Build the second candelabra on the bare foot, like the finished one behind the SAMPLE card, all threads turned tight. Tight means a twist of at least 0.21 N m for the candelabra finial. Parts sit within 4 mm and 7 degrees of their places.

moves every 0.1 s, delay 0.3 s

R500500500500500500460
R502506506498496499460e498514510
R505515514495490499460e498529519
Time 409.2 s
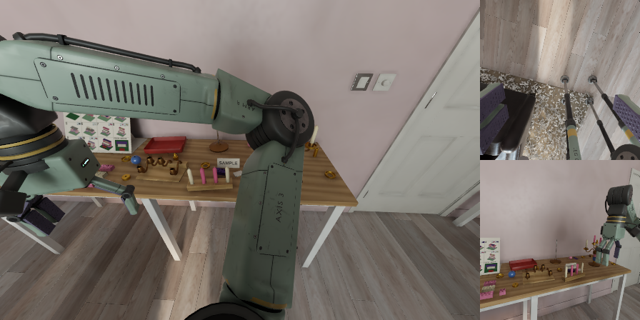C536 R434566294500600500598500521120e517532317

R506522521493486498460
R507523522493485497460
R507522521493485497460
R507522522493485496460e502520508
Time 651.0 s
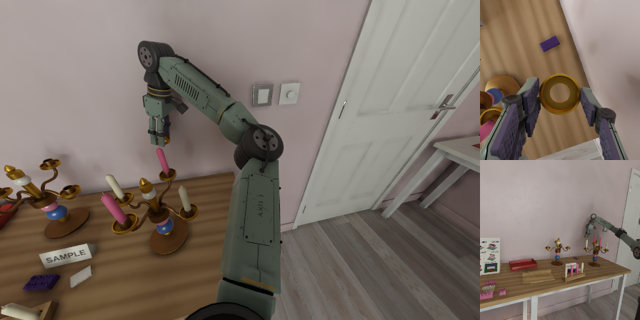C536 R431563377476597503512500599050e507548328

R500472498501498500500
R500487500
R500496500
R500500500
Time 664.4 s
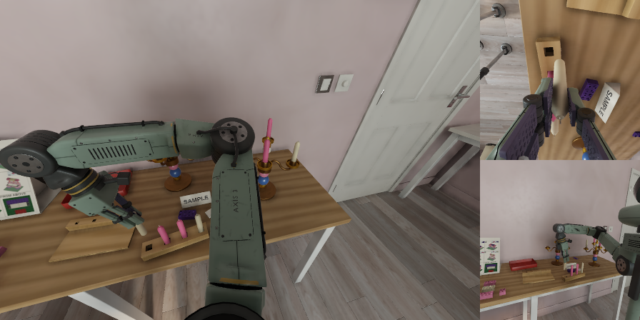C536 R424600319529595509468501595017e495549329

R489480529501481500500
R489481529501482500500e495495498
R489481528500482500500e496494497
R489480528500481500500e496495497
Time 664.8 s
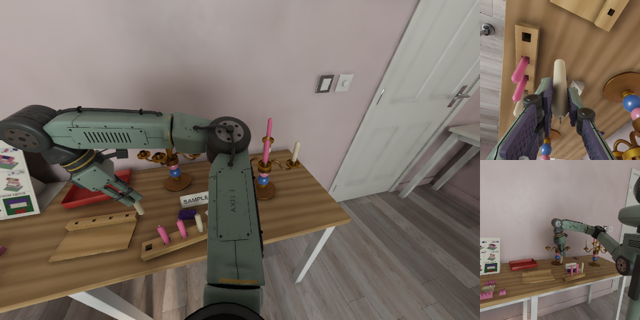C536 R419591332525595517443500582017e493548328

R489480529501481500500e495496498
R489480528501482501500e495495498
R489480528501482501500e495495497
R489481529501481500500e493496497
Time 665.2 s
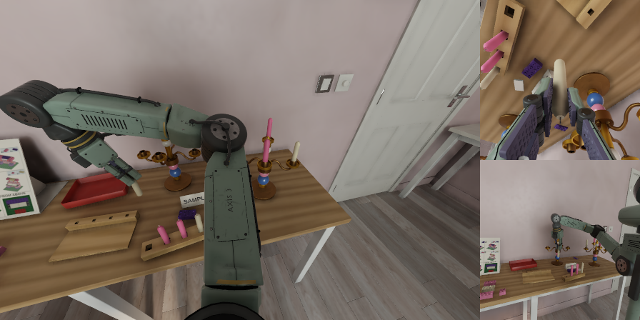C536 R414582346519595524421501561017e490546327

R488482530501481500500e492497498
R488484530501481500500e491498498
R488487531501482501500e491498498
R487490532500482501500
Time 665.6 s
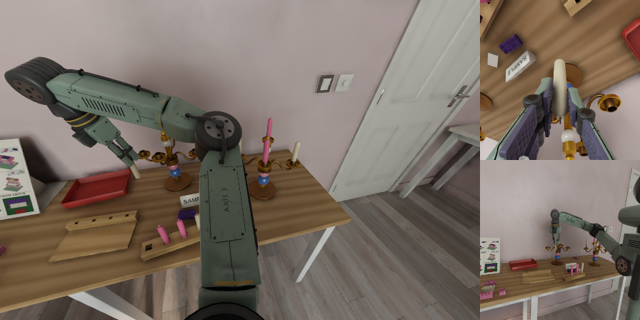C536 R409574358512595528407501538017e486544326

R487492534500481500500
R487497534501481500500
R486500534501481501500
R487503532501482501500
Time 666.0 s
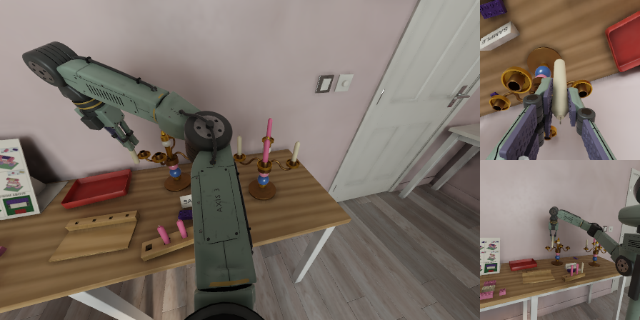C536 R405569370505596529401500515017e483544326

R488506530501484500500
R490506524501487500500
R492505517501490500500
R496503508
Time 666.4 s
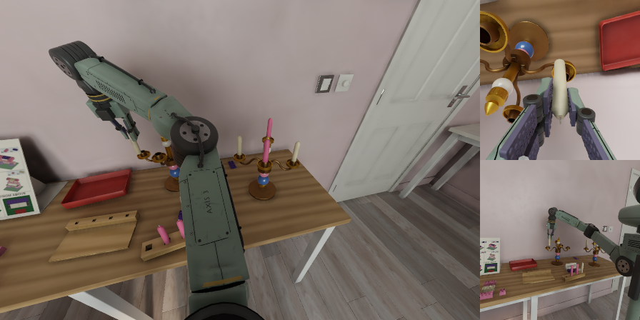C536 R400569384496595530401500488017e475546325

hold
R500500500
hold
hold
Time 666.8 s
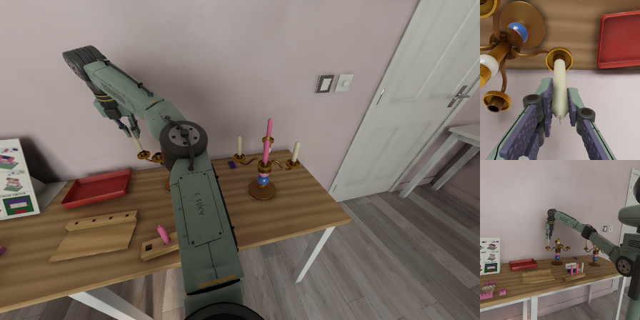C536 R397571390493595530403500477017e470548325

R499502502
R498504505500500499500
R498506506
R499506505
R500507503
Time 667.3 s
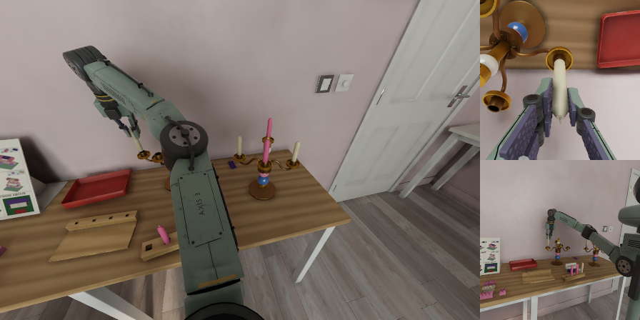C536 R397571391493595530403500477017e469549325

R500509501
R500512500e507503504
R501513500e508503504
R502510500
